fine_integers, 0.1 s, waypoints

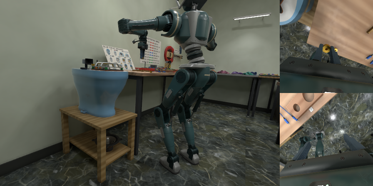R 347 -298 1023, -1 0 -100, 0 -100 0, 110. L 325 260 934, 0 0 -100, 56 -83 0, 23. Base. Camera -795 940 846, 84 -51 -18, -51 -86 5
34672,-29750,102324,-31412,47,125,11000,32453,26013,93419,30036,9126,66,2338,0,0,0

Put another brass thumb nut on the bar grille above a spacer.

34658,-29749,102371,-31423,27,117,11000,29365,35098,94923,30323,8255,-37,941,-4,-15,0
